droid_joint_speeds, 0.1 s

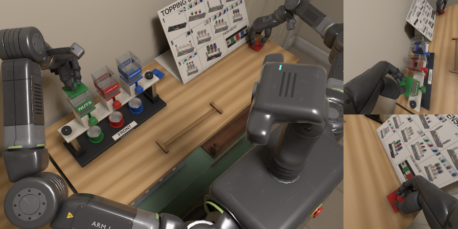R joints 91 74 -94 53 128 -67 -70, 496 -583 26, 0 0 -100, 78 63 0, 12, tips 15 32 125, 24 58 126, 6 59 126, -10 40 66, -21 39 60. L joints 113 39 -72 71 101 -92 -6, 554 206 301, -13 6 -99, -71 69 13, 9, tips 15 -34 124, 23 -57 126, 6 -58 125, -10 -43 56, -22 -42 51. Torso joints 231. Base. Camera -15 331 905, 43 -36 -83, -65 -76 -1

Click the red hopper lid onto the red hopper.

[0.00, 0.00, 0.00, -0.01, 0.00, 0.00, 0.00, 1.00, 0.000, 0.022, -0.012, 0.000, 0.000, 0.000, 0.000, -0.030, -0.004, 0.000, 0.000, 0.000, 0.000, 0.000, 0.000, -0.11, 0.18, 0.09, 0.24, 0.03, 0.20, 0.04, 1.00, 0.000, 0.000, 0.000, 0.000, 0.000, 0.000, 0.000, 0.000, 0.000, 0.000, 0.000, 0.000, 0.000, 0.000, 0.000, 0.000, 0.000, 0.000, 0.00]
